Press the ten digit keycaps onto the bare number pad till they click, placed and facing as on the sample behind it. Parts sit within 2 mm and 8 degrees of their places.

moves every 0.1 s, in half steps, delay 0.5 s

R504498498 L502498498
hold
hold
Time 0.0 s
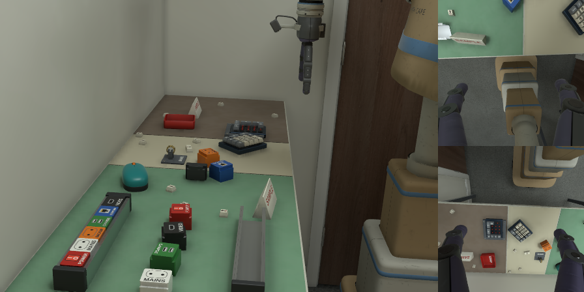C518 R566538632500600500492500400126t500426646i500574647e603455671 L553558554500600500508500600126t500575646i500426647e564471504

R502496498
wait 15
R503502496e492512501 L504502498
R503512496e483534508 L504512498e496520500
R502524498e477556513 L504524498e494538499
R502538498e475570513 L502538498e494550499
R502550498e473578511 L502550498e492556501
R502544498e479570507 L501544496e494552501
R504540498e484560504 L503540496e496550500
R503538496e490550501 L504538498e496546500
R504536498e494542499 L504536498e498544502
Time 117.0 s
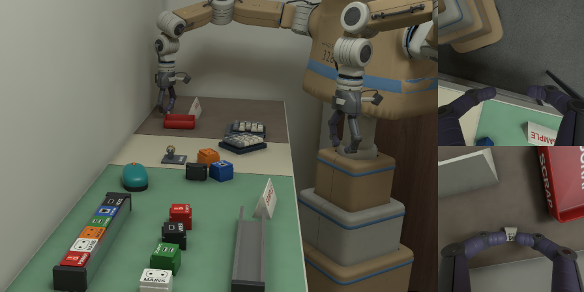C518 R460617697500600500467500406010t500486630i500513631e504530722 L579599553500600500525500403039t500529630i500473631e623508529

R617498419500488498500e501476456
R619498417500488498500
R619500419500488498500
R619500419500488498500
R617502419500488496500e506494404
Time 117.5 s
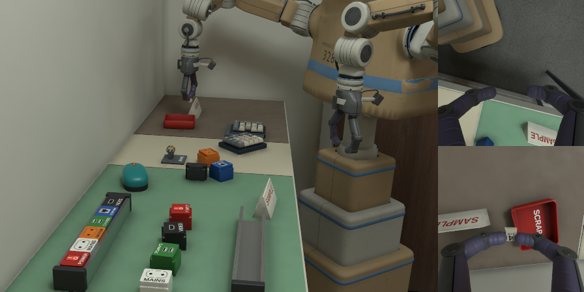C518 R485603679499600500476500403010t500486630i500513631e508516725 L579599553500600500525500403039t500529630i500473631e623508529

R604512429500490496500
R584524443498492498500
R556530463498494498500
R528528484
R510516497
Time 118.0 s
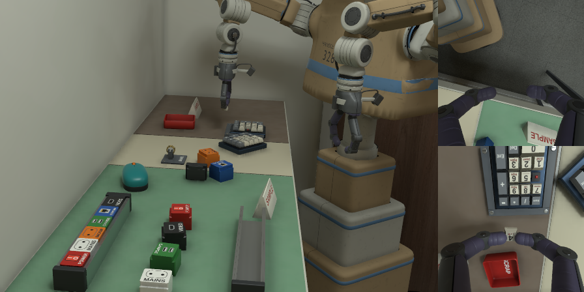C518 R513603659499600501486500401010t500486630i500513631e508513711 L579599553500600500525500403039t500529630i500473631e623508529

hold
hold
hold
hold
hold
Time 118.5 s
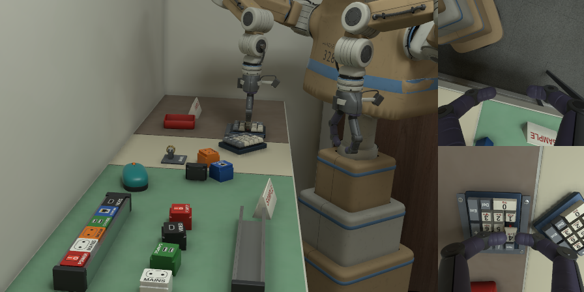C518 R528610648500600500491500400010t500486630i500513631e510516692 L579599553500600500525500403039t500529630i500473631e623508529

R500500504
hold
hold
R500498502
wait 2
R500504504500498500500
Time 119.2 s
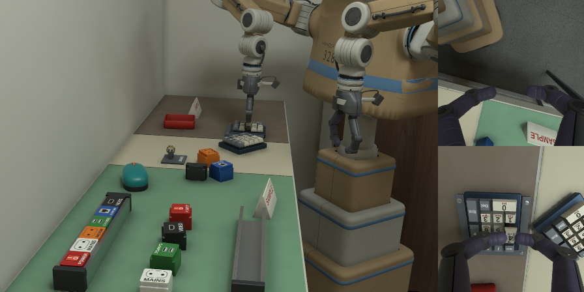C518 R528610648500600500491500400010t500486630i500513631e509516693 L579599553500600500525500403039t500529630i500473631e623508529

R500512504
R500516504
R500516502
R502512502
R502506502
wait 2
Rt500504498i500493496
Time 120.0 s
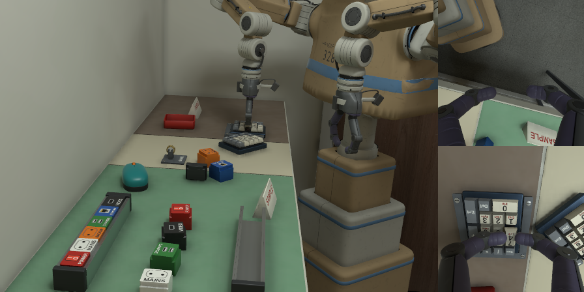C518 R528613649500600500492500400010t500486630i500513631e509518692 L579599553500600500525500403039t500529630i500473631e623508529

R500496502t500501500i500498499
Rt500499500i500501500
R502494502t500498500i500502500
R502492502
R500492502t500505500i500495500
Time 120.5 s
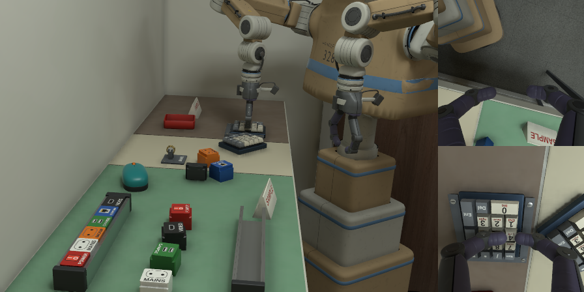C518 R528615649500600500492500400010t500486630i500513631e509520692 L579599553500600500525500403039t500529630i500473631e623508529

R500494502i500495500
Ri500495500
Rt500504500i500495500
R502502502t500503500i500495500
R502506502t500503500
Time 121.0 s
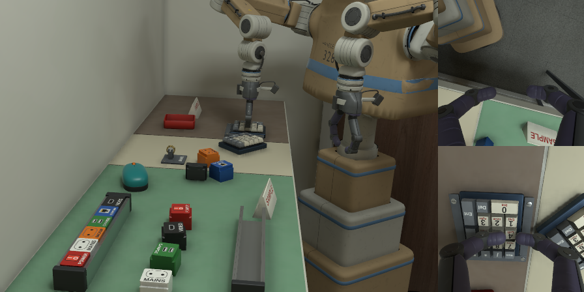C518 R528614649500600500492500400013t500485630i500514631e509519692 L579599553500600500525500403039t500529630i500473631e623508529

R500510502t500499500i500499500
R500514502t500502499i500496498
R500518504t500505497i500491495
R500518504t500510495i500485491
R501520506t500510494i500484490
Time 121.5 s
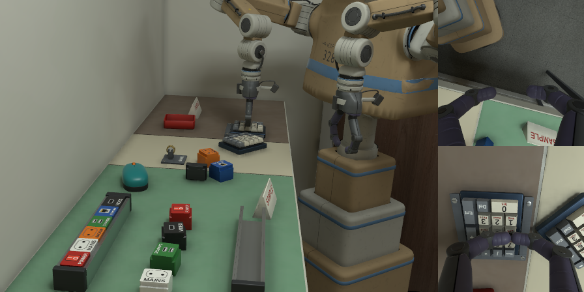C518 R528614649500600500492500400000t500492630i500507631e509519692 L579599553500600500525500403039t500529630i500473631e623508529

Rt500509496
Ri500484493
hold
hold
R501496506t500506498i500488495e502492500
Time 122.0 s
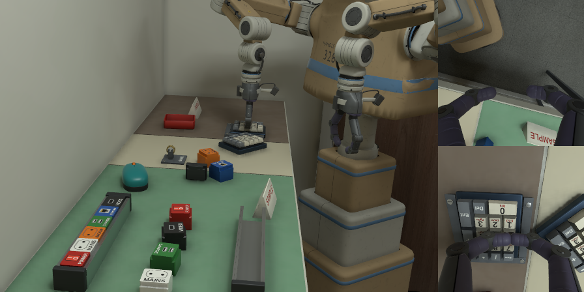C518 R528616648500600500492500400000t500493627i500505628e508521691 L579599553500600500525500403039t500529630i500473631e623508529

R501476506t500495501i500501500
R502456504t500483503i500518502
R504438503t500479502i500523502
R507418509
R509402511i500511501e518434530
R510412513e524432527
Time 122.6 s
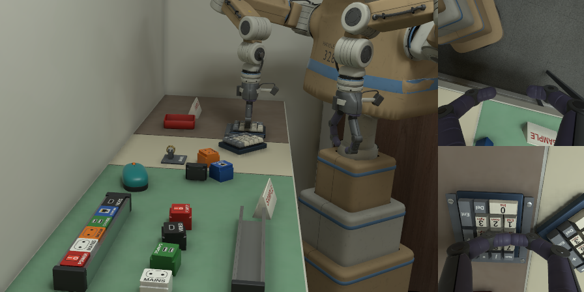C518 R528614649500600500492500400000t500492628i500504629e509519692 L579599553500600500525500403039t500529630i500473631e623509529

R509436511e525444519
R505468507e515470508
hold
hold
hold
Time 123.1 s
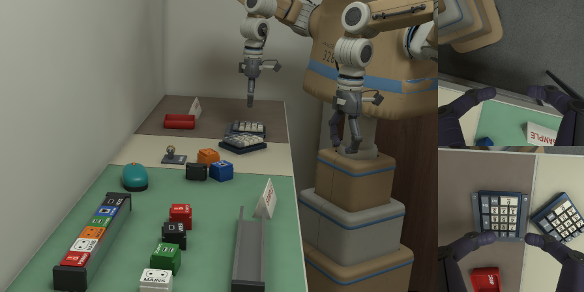C518 R529593650500600499492499400039t500471630i500527631e513504698 L579599553500600500525500403039t500529630i500473631e623508529

hold
hold
hold
hold
hold
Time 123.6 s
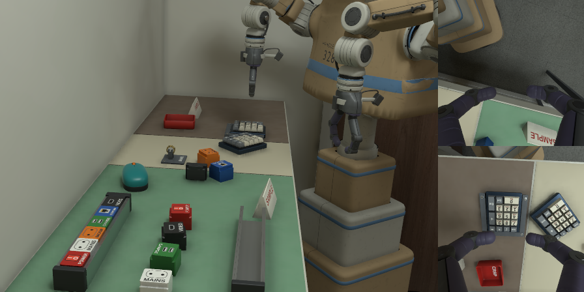C518 R529590651500600500492500400040t500471630i500527631e515500700 L579599553500600500525500403039t500529630i500473631e623508529

hold
hold
hold
hold
hold
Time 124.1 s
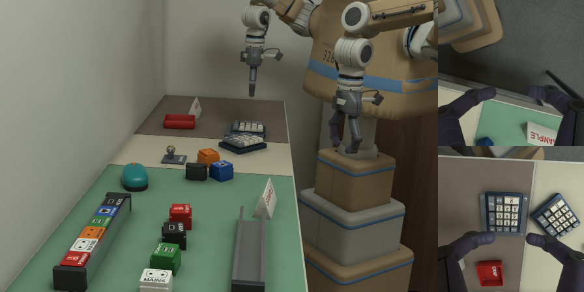C518 R530590651500600500492500400040t500471630i500527631e515500700 L579599553500600500525500403039t500529630i500473631e623508529

hold
hold
hold
hold
hold
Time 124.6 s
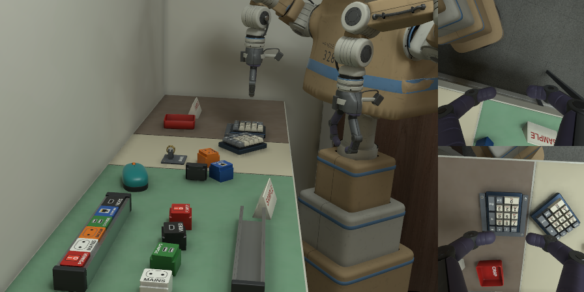C518 R530590651500600500492500400040t500471630i500527631e515500700 L579599553500600500525500403039t500529630i500473631e623508529

done
